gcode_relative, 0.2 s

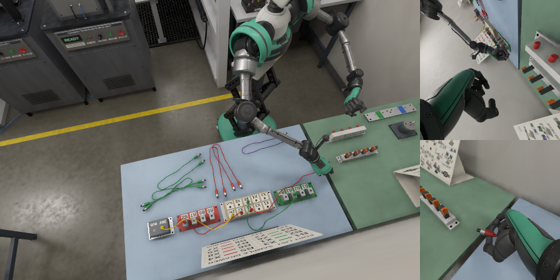R 608 -284 903, 14 46 -88, 96 -28 1, 3, tips 18 34 106, 18 58 109, 7 45 62, -10 43 56, -22 42 51. L 596 -10 1056, 89 -42 -17, 43 91 1, 15, tips 17 -26 106, 18 -67 107, 6 -43 74, -10 -40 66, -21 -39 60. Base. Camera 447 -977 2021, -32 35 -88, 77 64 -3

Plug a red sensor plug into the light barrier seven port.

T1 G91 G1 X-10.4 Y-9.9 Z29.6 A-5.7 B1.2 C4.4 S0.0
T2 G91 G1 X0.0 Y0.0 Z0.0 A0.0 B0.0 C0.0 S14.9
